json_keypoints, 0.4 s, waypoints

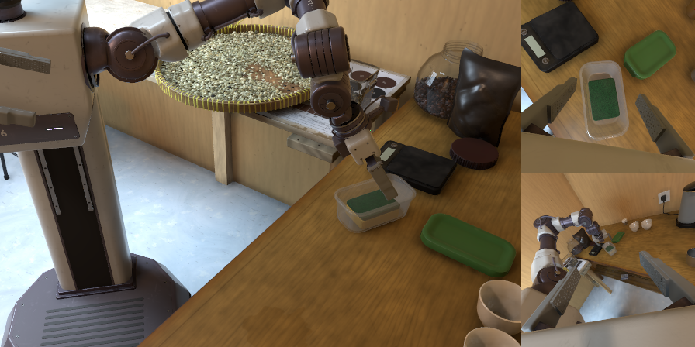R 312 83 371, 4 96 -29, 97 -11 -23, 104. L 265 670 108, 4 53 -85, 100 -8 0, 104. Camera 1045 280 738, -79 15 -60, 18 98 1
{"right": {"points": [307.5, -31.5, 406.3, 252.3, 90.0, 385.6, 372.2, 76.5, 357.2]}, "left": {"points": [260.4, 607.0, 209.4, 327.0, 665.2, 107.3, 203.6, 675.4, 107.8]}}

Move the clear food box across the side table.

{"right": {"points": [307.5, -31.5, 406.3, 252.2, 90.0, 385.7, 372.1, 76.6, 357.3]}, "left": {"points": [278.9, 605.6, 207.0, 322.4, 683.7, 105.8, 202.6, 652.8, 106.1]}}
